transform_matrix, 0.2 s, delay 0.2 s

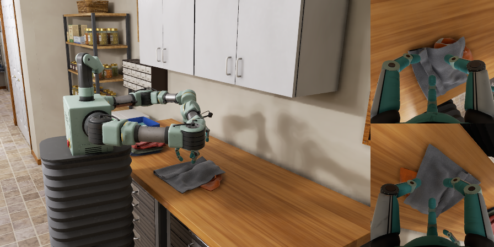R 457 -149 148, 0 5 -100, -23 97 5, 52, tips 0 -34 146, 29 17 146, -30 17 147. L 617 41 158, 21 -29 -94, 37 -86 35, 57, tips 0 36 146, 31 -18 147, -31 -18 147. Base. Camera -171 -1560 765, 38 88 -28, 92 -39 1
right matrix: -0.973 -0.229 -0.004 0.457 -0.229 0.972 0.052 -0.149 -0.007 0.051 -0.999 0.148; gripper: 0.052; thumb: 0.000 -0.034 0.146; index: 0.029 0.017 0.146; middle: -0.030 0.017 0.147
left matrix: 0.904 0.375 0.207 0.617 0.422 -0.860 -0.285 0.041 0.071 0.345 -0.936 0.158; gripper: 0.057; thumb: 0.000 0.036 0.146; index: 0.031 -0.018 0.147; middle: -0.031 -0.018 0.147
base: 0.000 0.000 0.000

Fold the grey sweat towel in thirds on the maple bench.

right matrix: -0.999 0.047 -0.002 0.503 0.047 0.999 -0.009 -0.187 0.001 -0.009 -1.000 0.121; index: 0.030 0.017 0.146
left matrix: 0.940 0.301 0.162 0.608 0.341 -0.851 -0.399 0.068 0.018 0.431 -0.902 0.130; thumb: 0.000 0.037 0.146; index: 0.032 -0.018 0.147; middle: -0.032 -0.018 0.146
